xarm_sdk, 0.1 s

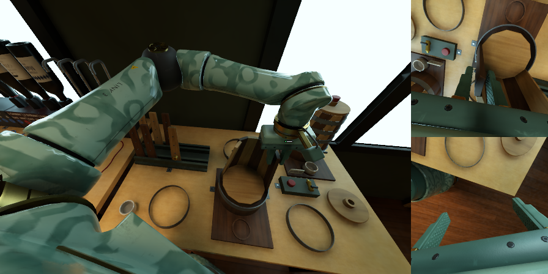R 373 -358 289, 1 0 -100, 81 -59 1, 110. L 458 -27 254, 4 -10 -99, -37 92 -11, 24. Base. Head 29 45. Camera 146 39 594, 62 34 -71, 49 -87 0
right.set_servo_cartesian([373.5, -357.7, 289.0, 179.5, -0.3, 53.9])
right.set_gripper_position(850)
left.set_servo_cartesian([458.1, -26.7, 254.0, -173.6, 0.0, -158.2])
left.set_gripper_position(185)
base.move(0.0, 0.0, 0.0)
head.move(29.0, 45.2)

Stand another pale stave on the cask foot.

right.set_servo_cartesian([373.4, -357.6, 289.1, 179.4, -0.3, 53.9])
left.set_servo_cartesian([457.3, -26.5, 260.5, -173.6, 0.0, -158.2])
left.set_gripper_position(255)
base.move(0.2, 0.0, 0.0)
